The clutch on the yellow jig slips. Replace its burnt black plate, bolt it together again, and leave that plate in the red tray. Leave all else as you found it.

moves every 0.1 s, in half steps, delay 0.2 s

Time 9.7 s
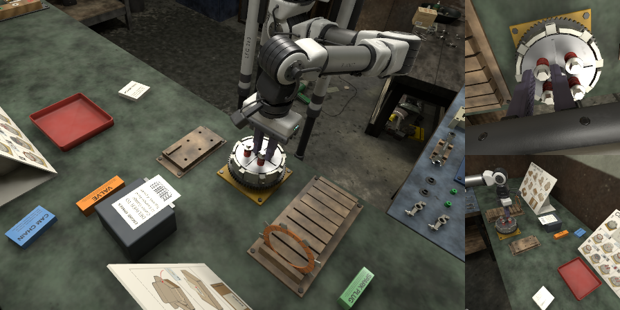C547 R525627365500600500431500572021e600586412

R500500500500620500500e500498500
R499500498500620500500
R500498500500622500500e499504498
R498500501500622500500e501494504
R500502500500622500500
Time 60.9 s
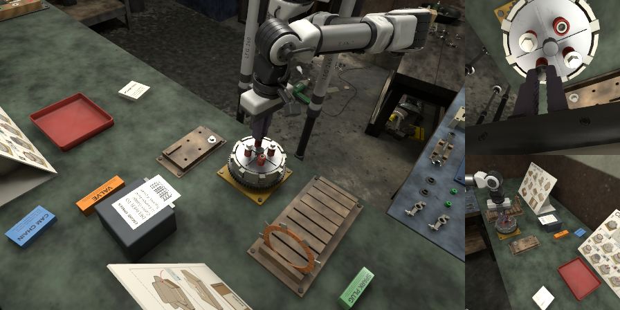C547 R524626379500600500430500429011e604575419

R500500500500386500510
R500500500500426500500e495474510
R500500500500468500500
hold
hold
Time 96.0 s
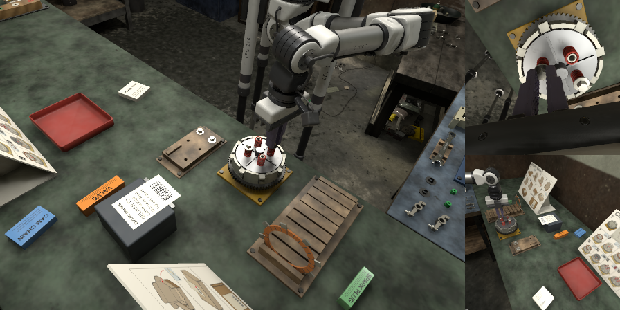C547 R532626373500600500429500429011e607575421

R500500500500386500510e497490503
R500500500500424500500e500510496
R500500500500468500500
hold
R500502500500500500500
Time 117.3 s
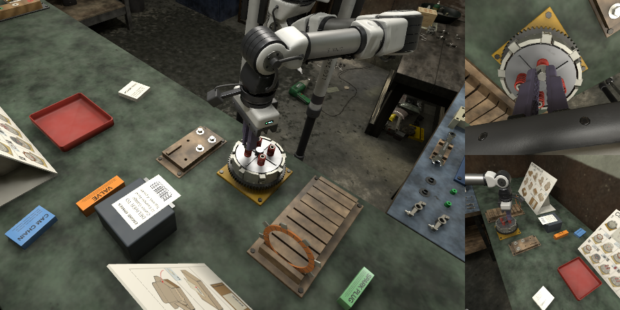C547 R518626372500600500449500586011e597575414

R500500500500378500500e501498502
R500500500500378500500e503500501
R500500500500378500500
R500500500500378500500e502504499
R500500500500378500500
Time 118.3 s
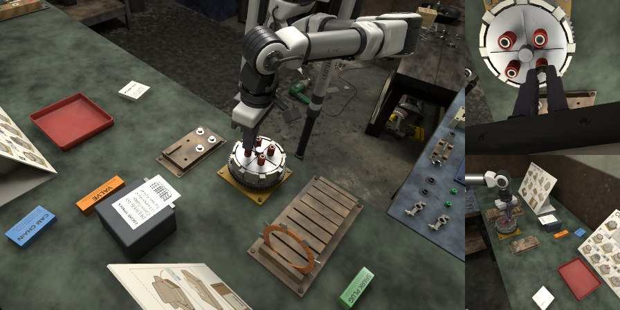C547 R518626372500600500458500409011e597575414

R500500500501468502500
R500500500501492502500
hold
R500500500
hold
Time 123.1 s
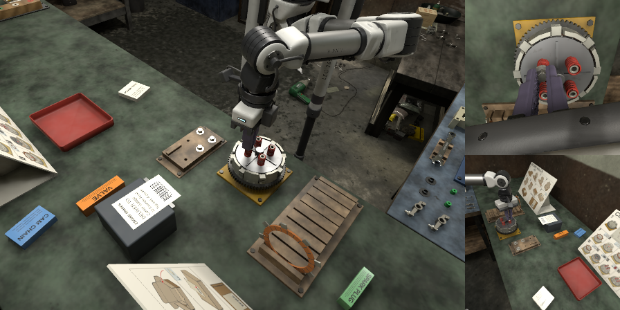C547 R518627372500600500543500591011e597576414

R500500500500380500500e500502500
R500500500500380500500e500500500
R500500500500378500500e501496502
R501500502500378500500e502502499
R501500502500378500500e501498502
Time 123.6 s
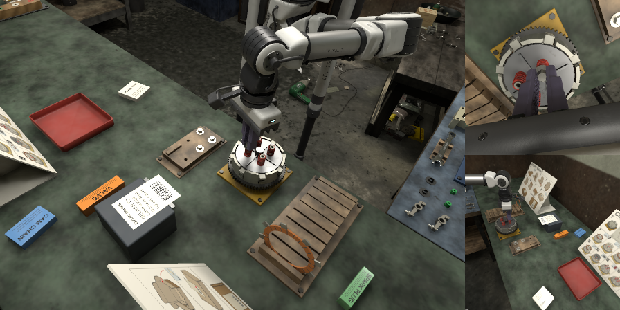C547 R518626372500600500440500580011e597576414

R500500500500378500500e501508497
R500500500500378500500
R500500500501378502500e501506497
R500500500501378502500e500500500
R500500500500380500500e499504498
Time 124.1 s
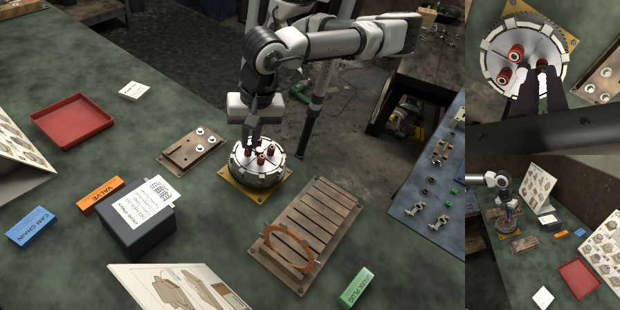C547 R518626372501600500401501484011e597575414

R500500500500380500500e498496501
R500500500500378500500
R500500500500378500500e499492503
R500500500500386500510e499502498
R500500500500424500500
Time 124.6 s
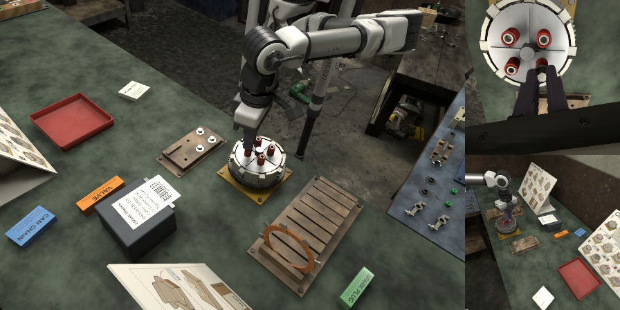C547 R518626372500600500468500405011e597574414

R500500500500466500500
hold
hold
hold
hold
R500500500500548500500
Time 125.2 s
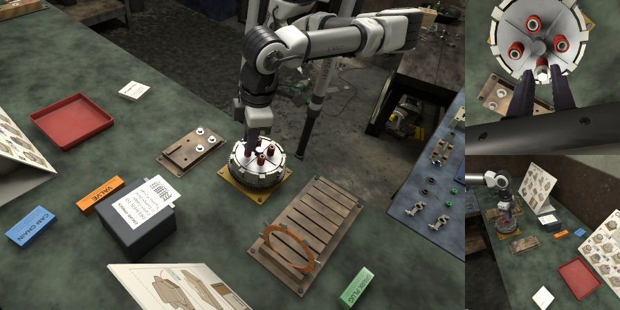C547 R518626372500600500513500401021e597574415

R500500500500596500500
R500500500500620500500
R499500498500622500500
R500500500500622500500e501542485
R500500500500622500500
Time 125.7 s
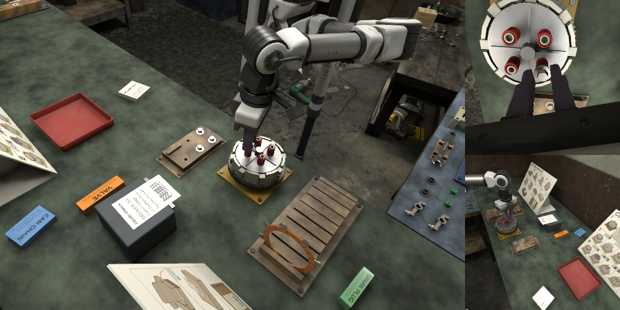C547 R518626372500600500450500413021e597578413

R500500500500622500500e500518494
R500500500500622500500e500498500
R500500500500622500500
R500500500500622500500e500502500
R500502500500622500500e501498502
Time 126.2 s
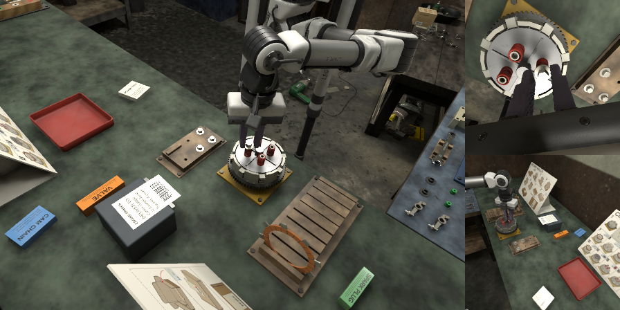C547 R518626372500600500400500504021e597584410

R500500500498620501500
R500500500500620500500e501494502
R500500500500622500500
R500498500500622500500e499504498
R500502500500622500500e501496502
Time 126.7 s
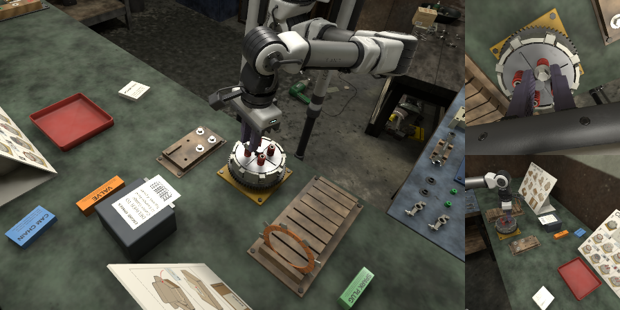C547 R518626372500600500457500590021e597585410

R500500500500622500500
R501498502500622500500e501496502
R500500500500622500500e501496502
R500500500500622500500
R500500500500622500500e500500500
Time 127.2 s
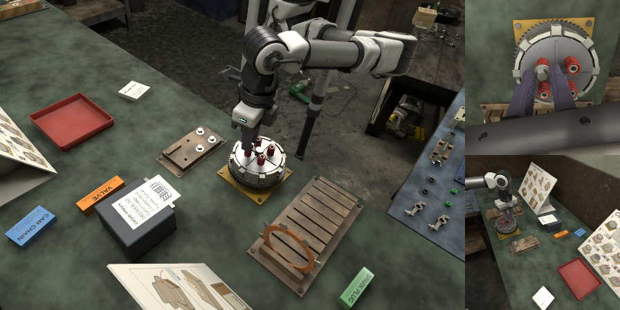C547 R518626372500600500560500580021e597585410

R500502500500620500500e501494502
R500500500498620501500
R500500500500614500479e501496502
R499500498500576500500
R500498500500532500500e500486504
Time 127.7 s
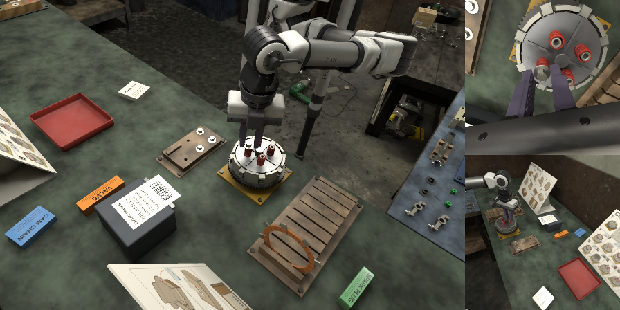C547 R518626372500600500599500485021e597585410

R500500500500508500500
hold
hold
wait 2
R500500500500452500500
R500500500500402500500
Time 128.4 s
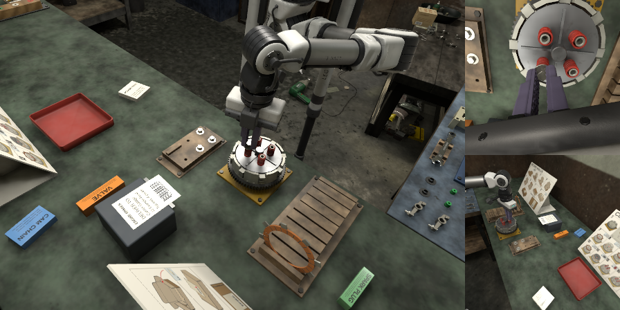C547 R518626372500600500592500461011e597583411

R500500500500380500500
R500500500500380500500
R500500500500378500500
R500500500500378500500e498486505
R500500500500378500500e498498501
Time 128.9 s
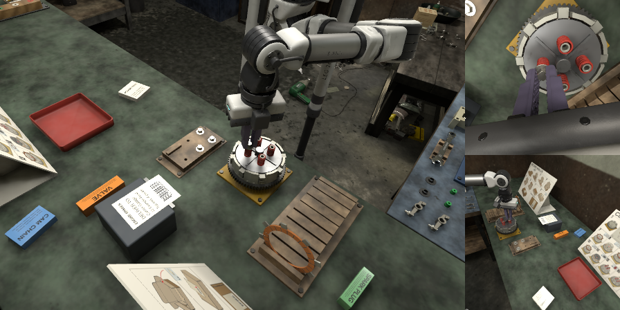C547 R518626372500600500593500536011e597577413

R500500500500378500500e500510496
R500500500500378500500
R500500500501378502500e501506497
R500500500501378502500
R500500500500378500500e499502498
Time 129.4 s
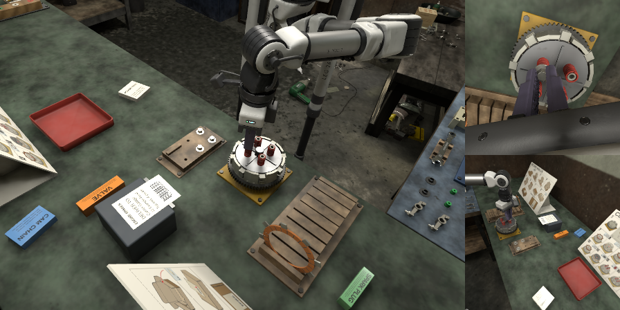C547 R518626372501600500512500599011e597575414

R500500500500378500500e500500500
R500500500500378500500e501498502
R500500500500378500500e500502500
R500500500500378500500e499502498
R500500500500378500500e501506497
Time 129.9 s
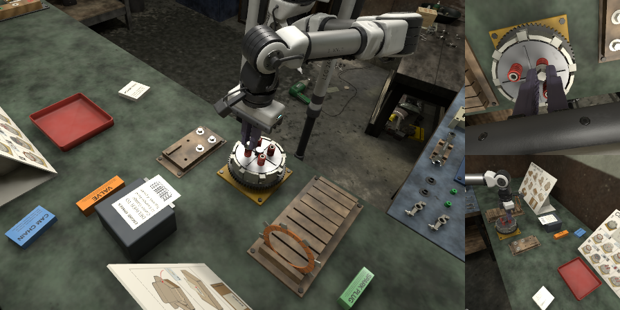C547 R518626372500600500417500556011e597575414

R500500500500378500500
R500500500500378500500e499504498
R500500500500378500500
R500500500501378502500e501506497
R500500500501378502500e500502500
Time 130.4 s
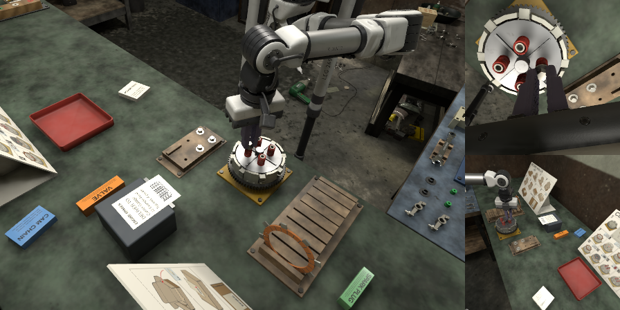C547 R518626372500600500412500453011e597575414

R500500500500378500500
R500500500502386499510
R500500500500424500500
R500500500500468500500
hold
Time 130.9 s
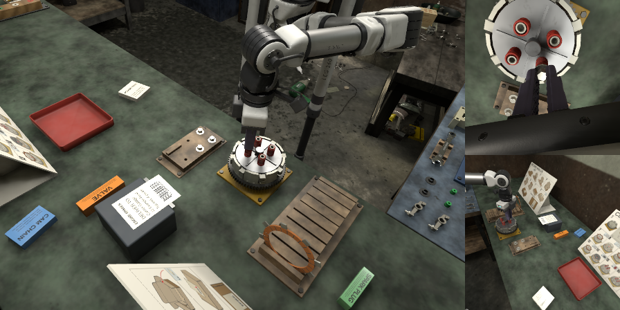C547 R518626372500600500499500400011e596572415

hold
R500500500500500500500
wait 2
R500500500500548500500
R500500500500596500500e506538483
R500502500500620500500
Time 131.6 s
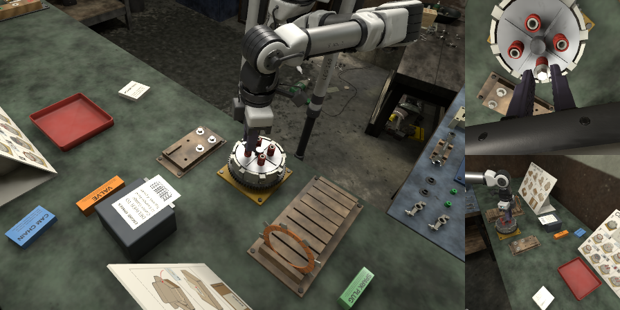C547 R518626372500600500511500401021e596570416

R500502500500622500500
R500500500500622500500
R500500500500622500500
R500500500500622500500
R500500500500622500500
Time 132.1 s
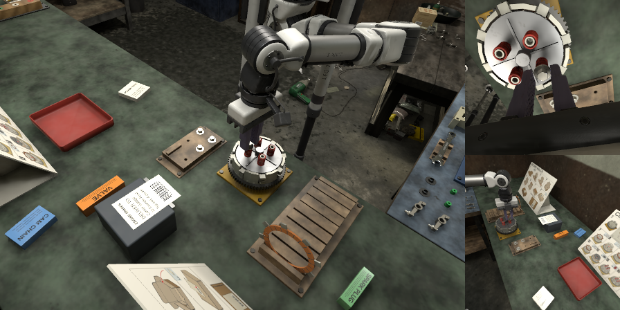C547 R518626372500600501419500442021e597580412

R500500500498622501500e499506498
R500500500498620501500
R501500502500620500500e503502501
R500500500500622500500e501496502
R502500499500622500500
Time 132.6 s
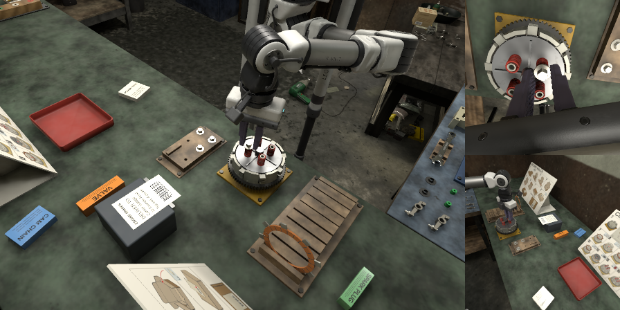C547 R518626372500600500410500545021e597584410

R500500500500622500500e501494502
R500502500500622500500
R500498500500622500500e499506498
R500500500500622500500e501496502
R500500500500622500500
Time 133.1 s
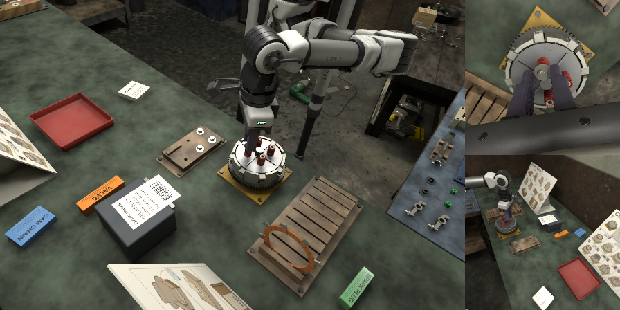C547 R518626372500600500498500600021e597584410

R500500500500622500500e501496502
R500502500500622500500e499492503
R500498500498620501500
R500500500500620500500e499504498
R500502500500622500500e500498500
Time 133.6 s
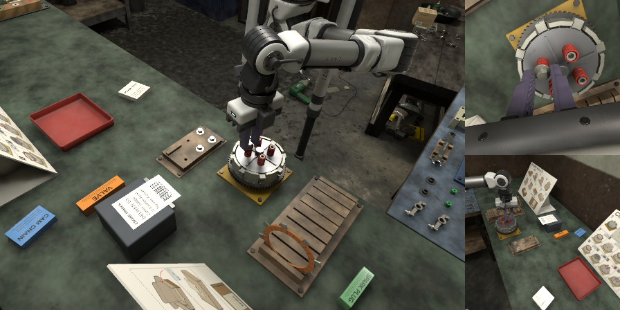C547 R518626372500600500588500548021e597584411

R500500500500614500479
R500500500500576500500
R500500500500532500500
hold
hold
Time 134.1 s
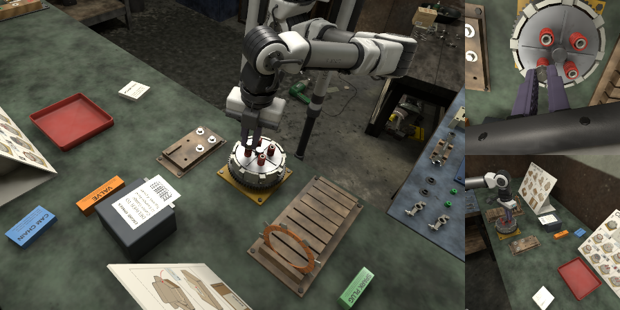C547 R518626372500600501593500463012e597586410

R500500500500500500500
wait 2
R500498500500454500500
R500498500500408500500
R500498500500384500500
R500498500500384500500
